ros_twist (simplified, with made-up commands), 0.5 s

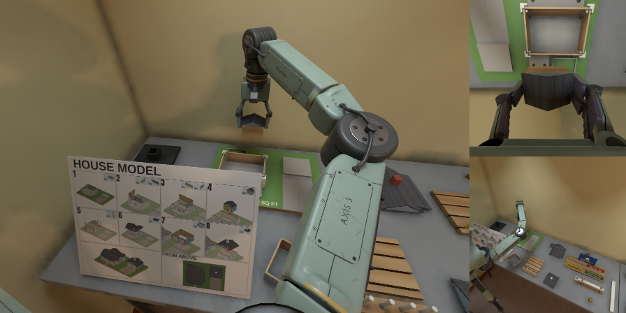R 798 229 940, 0 0 -100, -27 96 0, 78. Base. Camera 232 36 1318, 67 31 -67, 42 -91 0

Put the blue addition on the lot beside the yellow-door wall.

twist: {linear: {x: -0.011, y: 0.044, z: -0.060}, angular: {x: 0.00, y: 0.00, z: -0.01}}
gripper: {position: 0.069}
cmd_vel: {linear: {x: 0.000, y: -0.001}, angular: {z: 0.000}}
